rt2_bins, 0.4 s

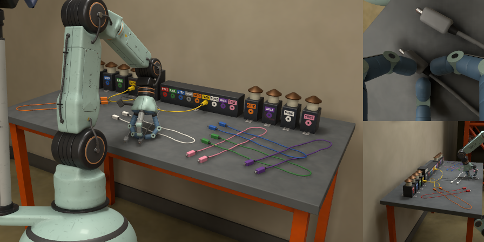R 213 -158 7, -47 7 -88, 87 -13 -47, 18, tips 0 -17 132, 15 8 132, -15 8 132. Base. Camera -1051 -278 582, 93 -1 -37, -1 -100 2

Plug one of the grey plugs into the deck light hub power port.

0 128 128 125 128 128 128 236 128 130 128 125 126 128 131 126 128 128 128 128
